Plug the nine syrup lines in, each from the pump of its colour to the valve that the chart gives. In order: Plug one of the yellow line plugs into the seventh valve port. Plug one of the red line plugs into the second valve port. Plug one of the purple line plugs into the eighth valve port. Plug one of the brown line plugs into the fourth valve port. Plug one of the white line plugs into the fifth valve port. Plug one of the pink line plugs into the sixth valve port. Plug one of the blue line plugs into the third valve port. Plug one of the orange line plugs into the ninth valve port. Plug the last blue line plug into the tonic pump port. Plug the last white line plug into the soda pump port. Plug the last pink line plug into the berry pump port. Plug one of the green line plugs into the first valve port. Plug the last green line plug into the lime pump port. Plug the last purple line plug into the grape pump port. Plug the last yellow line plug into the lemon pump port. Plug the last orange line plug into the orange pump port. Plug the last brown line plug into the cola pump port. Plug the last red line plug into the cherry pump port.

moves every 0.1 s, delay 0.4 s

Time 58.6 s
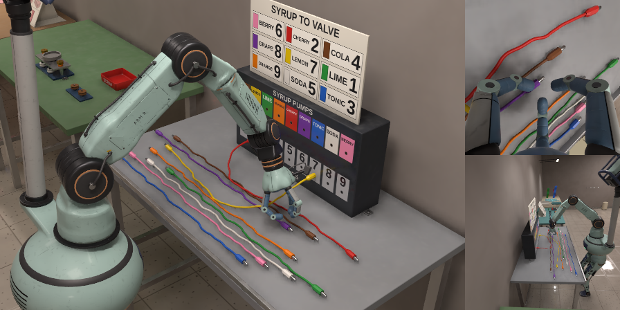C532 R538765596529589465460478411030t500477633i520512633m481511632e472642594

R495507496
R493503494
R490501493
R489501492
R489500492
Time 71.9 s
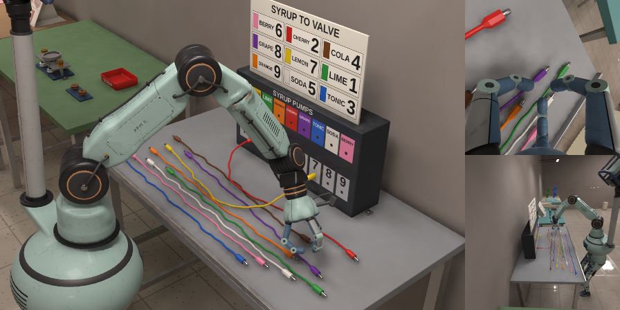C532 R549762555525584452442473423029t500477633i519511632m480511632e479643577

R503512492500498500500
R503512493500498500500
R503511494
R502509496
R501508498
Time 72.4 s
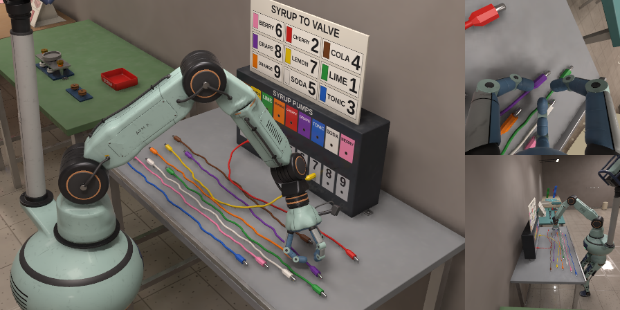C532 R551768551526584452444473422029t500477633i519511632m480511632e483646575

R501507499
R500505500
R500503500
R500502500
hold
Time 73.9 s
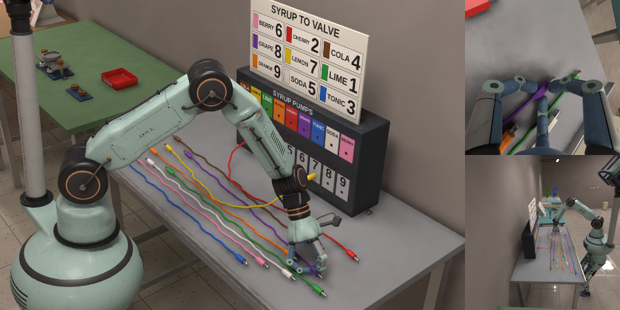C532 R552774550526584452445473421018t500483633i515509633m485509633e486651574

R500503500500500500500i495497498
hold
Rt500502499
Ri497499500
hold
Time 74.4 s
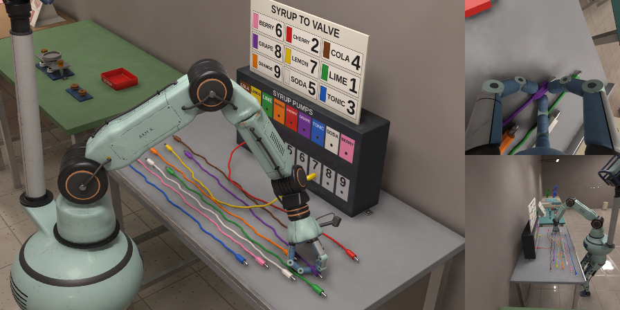C532 R552774550527584452445473421017t500483632i514508631m487508632e486651574

R500502500499500500500i498499501
R499497501493500497500
R498491501487500493500
R499486501484500491500t500504498i498499499m504496497
R499485501484501491500i497498499m505495497
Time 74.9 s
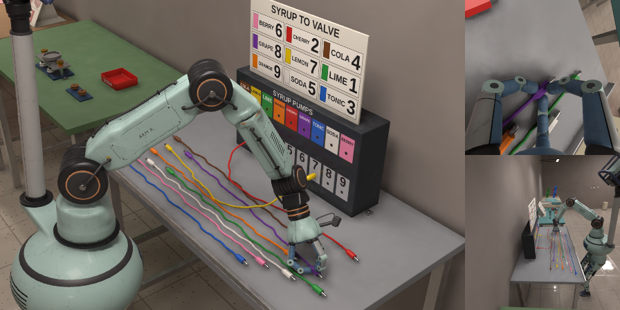C532 R552774550527583452445472421016t500484632i513508630m487508632e486651575

R499486502484500491500t500505498i497498499
R499485502484499491500t500505497i497498499m506494495
R499481504488494493500t500506496m507493494
R499480507494488497500t500507496i497499499m508493494
R498481511498484499500m508492493
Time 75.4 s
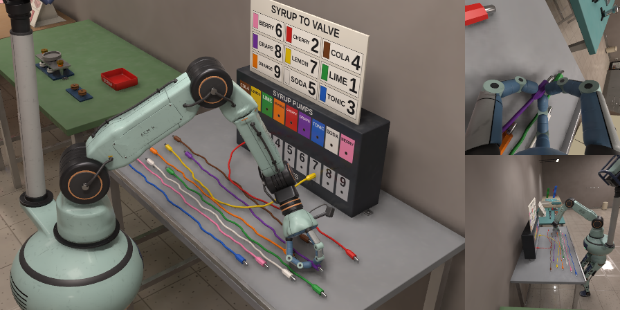C532 R552767550539562432440461430013t500484632i511506630m487508632e485653583

R499485516500482501500
R500488521501482502500i498499500
R500491524502482502500t500507495m508491493
R500492526502482502500i499499500
R501493527502481502500m508491492
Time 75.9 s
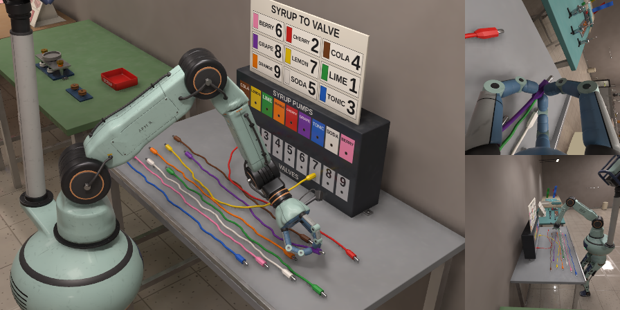C532 R552757555558552437454457422012t500484632i509506630m487508632e479646584

R501493527501481502500
R501493526501482502500t500508494i498499499m509490491
R501493527501482502500t500507495i499500500m507490492
R501494527501481502500t500508494i498499500m508489491
R501493527501481503500t500509494i497498499m510489490
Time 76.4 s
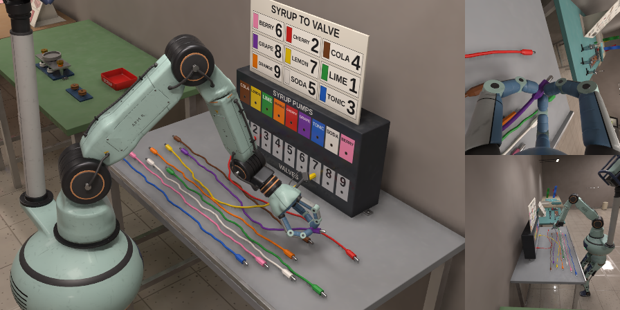C532 R553752570573556462486458410012t500484632i509506630m487508632e473638584

R501493527501481503500t500510493i496498498m511488489
R502492527501481502500
R502493527500481502500i497498499
R502493527500481503500
R503493527500481503500
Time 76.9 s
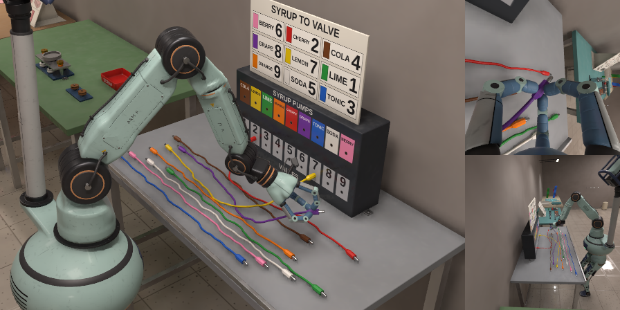C532 R554749586579560490519459411012t500484632i509506630m487508632e468633582

R503494527500481502500
R503496527500481502500i498499500m511487488
R503498527500481502500
R503502526500481503500
R503507524499481503500i499499501
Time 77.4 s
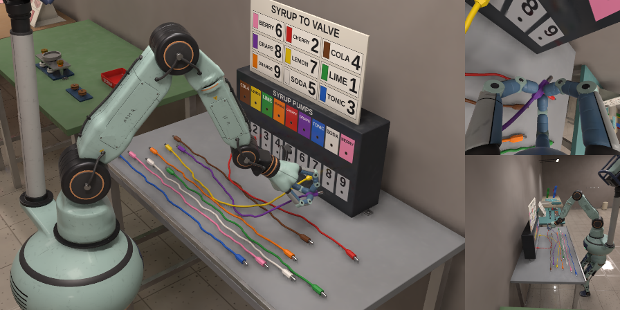C532 R555746602575564517550461423012t500484632i509505630m487508632e465630580

R503512521499483502500
R502519518500488501500
R502523514
R505519512500498500500t500509493i501500501m509489490
R508513510t500507494i502501501m508491492
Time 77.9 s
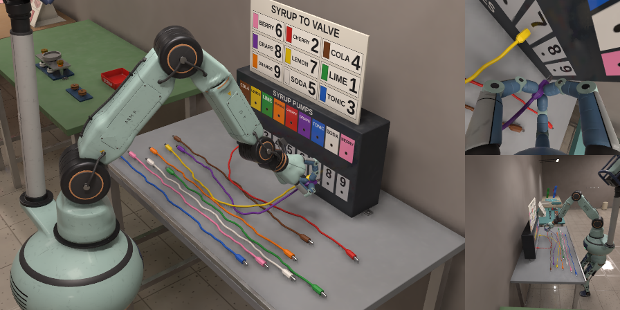C532 R556748616562567540575462446012t500484633i509505631m487508632e469634580

R509508507
R508505506t500508494m509490492
R507501505i501500501
R505500504
R504500503
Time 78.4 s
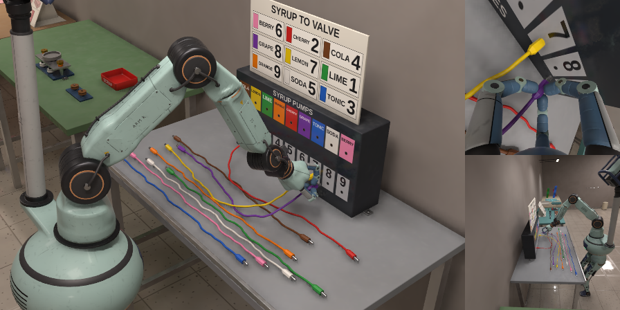C532 R559757623560568543578463450013t500484632i510506631m487508632e476641583

R503500502
hold
hold
hold
hold
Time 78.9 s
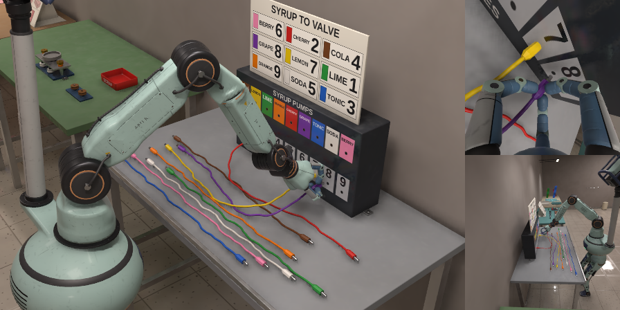C532 R561758625560568543578463450013t500484632i511506632m487508632e477643584

hold
hold
hold
hold
hold
hold
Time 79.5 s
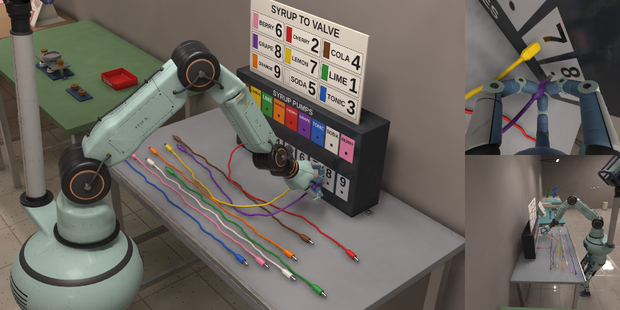C532 R561757625560568543578463450013t500484632i511506632m487508632e477643584

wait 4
R502501501500501501500
R504502502499502502500
R505503502499503502500
R504502502499502501500
R503501502
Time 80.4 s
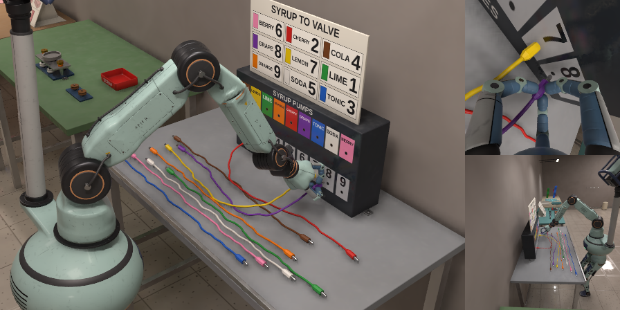C532 R562758625560568542578463449013t500484631i511506632m487508632e477643584

R503501501
R503501501t500507496m509490491
R503501502
R502500502
R502500502
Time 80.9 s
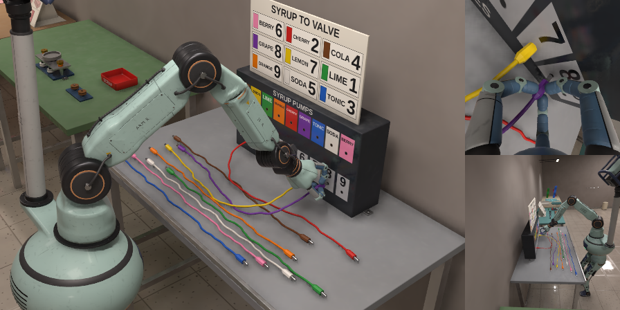C532 R564759626560570540577464448013t500484631i511506632m487508632e478644585

R502500502
Ri499500500
Rt500508495i498499499m510490490
Rt500509495i497498498m511489489
Rt500510494i495497497m512488488
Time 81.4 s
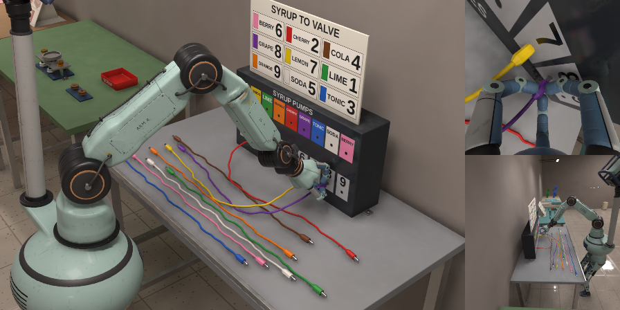C532 R565759626560569540577464448013t500484632i511506632m487508632e478645586

R502500501501500499500
R503499502501500498500t500509495i496498499m511488489
R503500503503500496500
R503500503504500494500
R504500503505500493500
R504500502505500493500t500510494i491495492m514493491
R503500502503500495500
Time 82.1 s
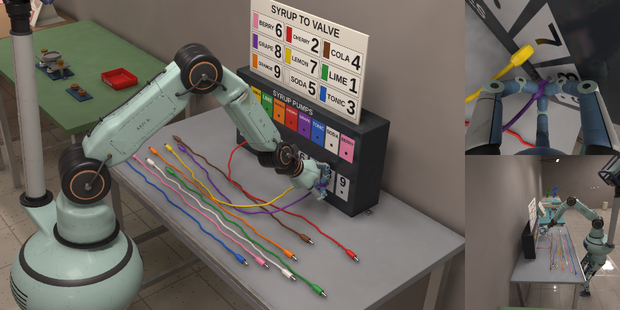C532 R565758627561568541576463447012t500484632i510505631m487507632e479646586

hold
hold
Ri495497497
Ri496497498
R501500500t500506496i500500501m508494493
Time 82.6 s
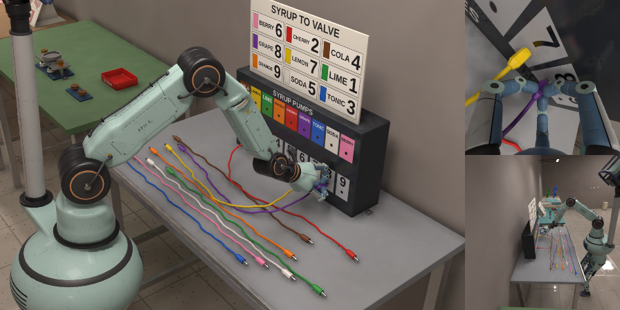C532 R566758628567558545573459445009t500484632i506504627m487508633e480648586

R499501499500500500500t500499499i508504504m500499497
R499501499t500494500i513508505m494502499
R499501499500500499500t500492501i514508505m492503500
R499502499504499494500t500492502i509505503m492503501
R499504499509498488500t500495501m496502501
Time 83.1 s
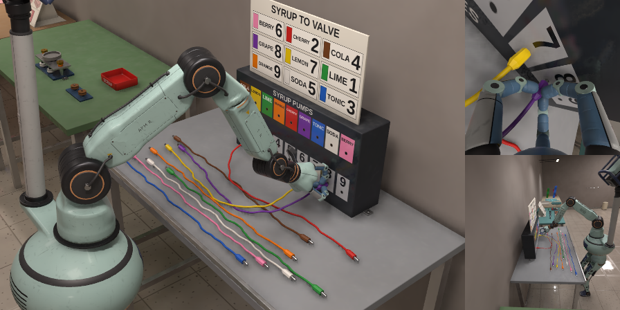C532 R566758628567558545573459445009t500484632i506503627m487509633e480648586

R499505498511497485500m499500500
R499504498510497484500t500498500
R498505498510497484500
R498505499510497485500
R499503499507498490500
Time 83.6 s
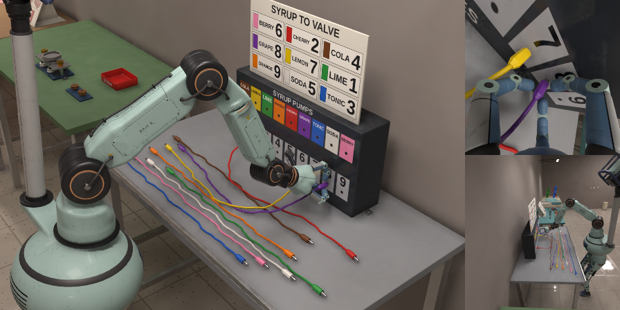C532 R566759627572547551569456442031t500476633i520511632m479512633e484653585

Rt500501500
hold
Rt500502500
Rt500506500i496498500m504498500
hold
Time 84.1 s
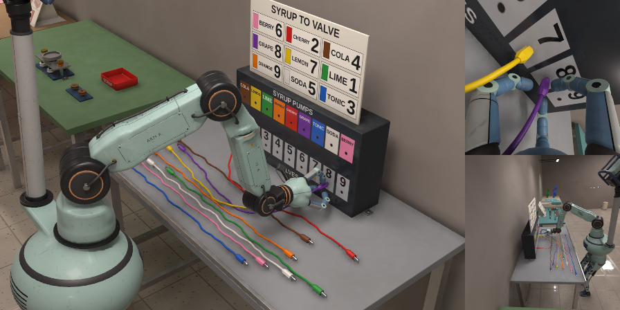C532 R565760627577522560561451438032t500475633i520511633m480511632e491663584

R500500501t500505500i496498500m504498500
Rt500504500i496498500m504498500
Rt500503500i496498500m504498500
Rt500504500i496497500m504498500
Rt500504500i496497500m504498500
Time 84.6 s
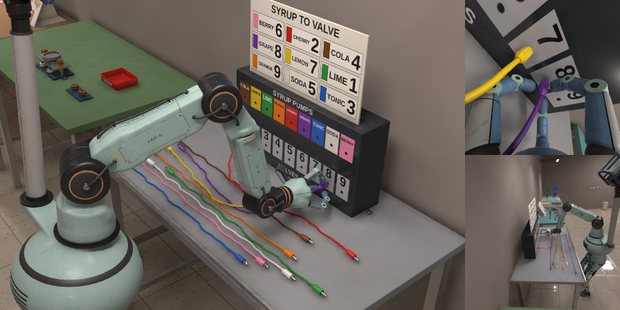C532 R565760627577521560561451438023t500481633i517510633m483510633e491664584

Rt500504500i500500499m504498500
Rt500500499i499499499m501500500
Rt500504496i493496495m505497496
Rt500507494i489493492m509494492
Ri488493492
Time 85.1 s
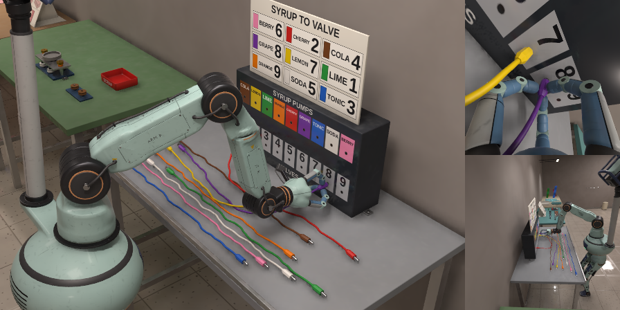C532 R565760627577521560561451438014t500486634i514508633m488507633e491664584

hold
Rt500508495i488493492m510494493
Rt500509494i486492490m511494491
Rt500510494i485491489m513493491
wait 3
R501501501
